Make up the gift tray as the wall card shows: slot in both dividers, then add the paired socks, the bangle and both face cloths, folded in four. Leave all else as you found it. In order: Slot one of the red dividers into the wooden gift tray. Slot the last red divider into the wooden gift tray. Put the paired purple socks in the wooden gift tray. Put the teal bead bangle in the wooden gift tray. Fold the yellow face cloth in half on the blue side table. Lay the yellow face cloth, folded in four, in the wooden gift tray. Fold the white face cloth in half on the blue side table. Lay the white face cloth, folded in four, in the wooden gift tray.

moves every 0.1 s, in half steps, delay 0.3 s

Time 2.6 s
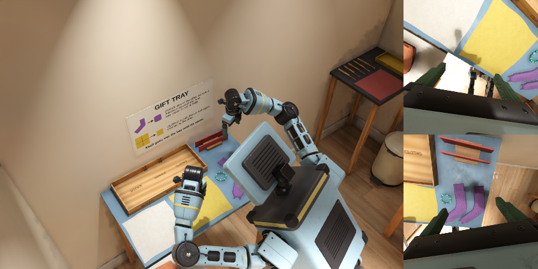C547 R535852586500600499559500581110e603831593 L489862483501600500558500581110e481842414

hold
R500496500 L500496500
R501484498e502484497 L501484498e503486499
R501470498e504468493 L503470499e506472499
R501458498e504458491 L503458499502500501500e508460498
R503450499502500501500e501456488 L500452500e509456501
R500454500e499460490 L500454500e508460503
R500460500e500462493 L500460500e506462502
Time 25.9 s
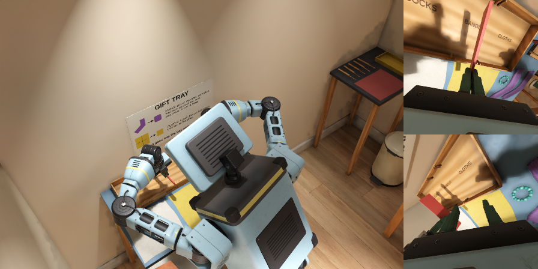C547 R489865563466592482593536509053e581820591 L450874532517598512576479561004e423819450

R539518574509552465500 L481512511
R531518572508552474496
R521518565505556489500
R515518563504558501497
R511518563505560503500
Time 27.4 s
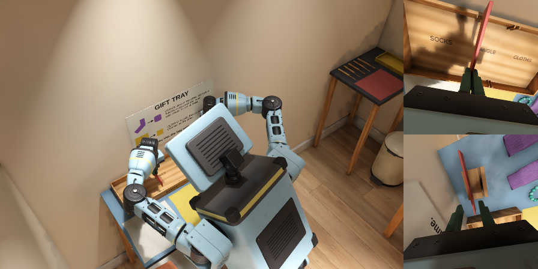C547 R506876606496600506548507412035e583819591 L437880539500600500583500556004e430820462

L495518497
L498516499
hold
hold
hold
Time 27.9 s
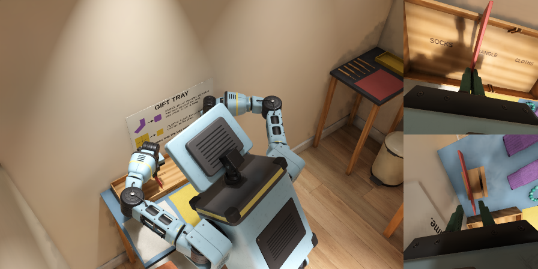C547 R506876606496600506548507412035e583819591 L436884539496600506582500557004e428820459

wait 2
L500502500
L500506500
L501508498500498500500
L501510498
L500510500
L501510498
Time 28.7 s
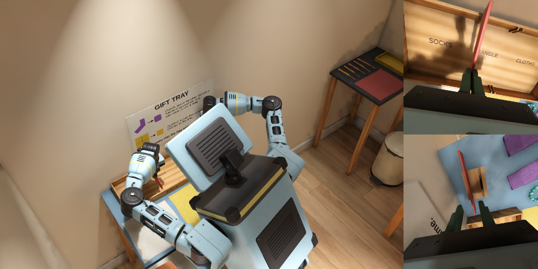C547 R506877606496600506548507412035e583819591 L436885539496600506582500557004e428821459

L501508498
L502508497
L501510498498500499500
L500510500497500498500
L499510502495500497500
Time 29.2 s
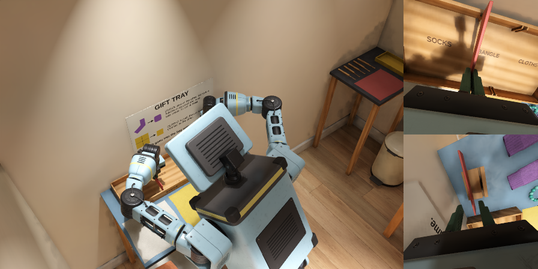C547 R506877606496600506548507412035e583819591 L436888539496600506582500557004e427823459

L499510502495500497500
L496512502495500497500
L496512502495500497500
L496512502495500497500
L497512501497500498500
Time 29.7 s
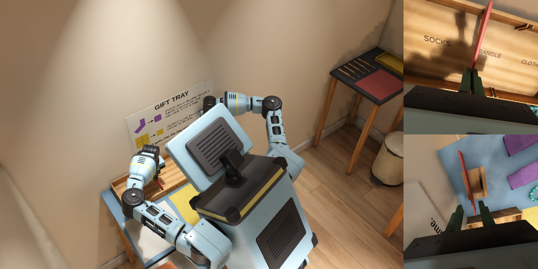C547 R506877606496600506548507412035e583819591 L436890539498600503582500557004e428825460

L499512502
L499512502
L499512502
L499512502
L499512502e503498507
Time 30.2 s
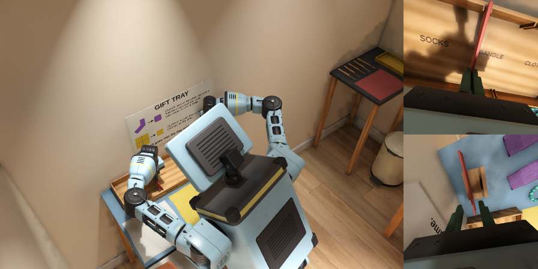C547 R506877606496600506548507412035e583819591 L436893539501600500582499557004e430827462

L499512502
L499510502500500500500
L497510501
L499510502
L499514502
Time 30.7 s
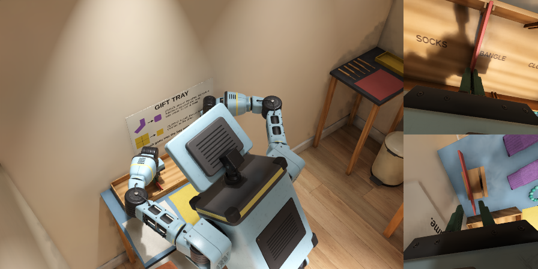C547 R506876606496600506548507412035e583819591 L436896539501600500582500557004e430828463

L499502502
hold
hold
hold
hold
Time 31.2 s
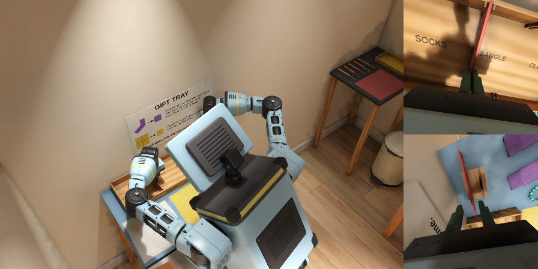C547 R506877606496600506548507412035e583819591 L436897539501600499582500557004e430828463

hold
L500502500500500500518
hold
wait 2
L500498500
R499520502 L500476500
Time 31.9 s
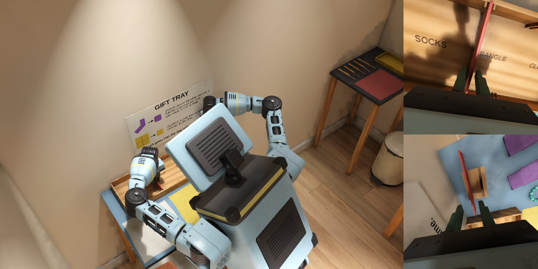C547 R506877606496600506548507412035e583819591 L436897539501600499582500557022e430828463

R498546506 L498446499
R498566506 L505422489500498500500
R499576504500500500503 L515412471500496500503e485446473
R499572502 L528428447500494500500
R500562500500500500495 L540460419500490500503
R498540499 L549482403498486499500
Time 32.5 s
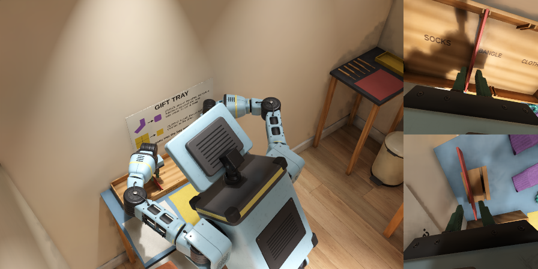C547 R505885607497600506548507412035e583823591 L436887538501600500582499557022e429823461

R498516499502500501466e497504501 L550488401498484499500e470478427
L551488402500486500500
L553490400500486500504
L551490399498486499500
L551490399498486499500e489482437
